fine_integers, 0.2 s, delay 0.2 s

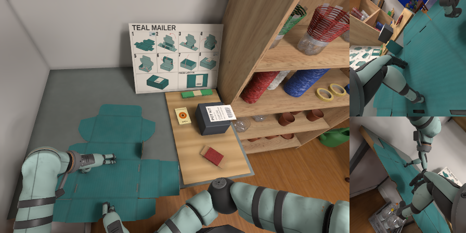R 323 171 9, 34 2 -94, 94 6 34, 31, tips 13 10 91, 13 69 91, 5 37 62. L 498 171 12, 14 -2 -99, 1 100 -2, 81, tips 13 10 102, 18 -90 104, 3 -90 106. Base. Camera 230 78 654, 47 -32 -82, -43 -90 11
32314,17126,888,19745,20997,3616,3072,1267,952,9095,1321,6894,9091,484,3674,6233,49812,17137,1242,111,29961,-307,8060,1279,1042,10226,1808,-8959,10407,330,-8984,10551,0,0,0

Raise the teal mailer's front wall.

33984,16280,-75,19623,20215,4308,3098,1219,888,9090,1237,6897,9065,482,3680,6234,49819,17130,458,89,30035,-216,7270,1364,560,10285,1823,-8956,10419,430,-8784,10551,3,-7,-3
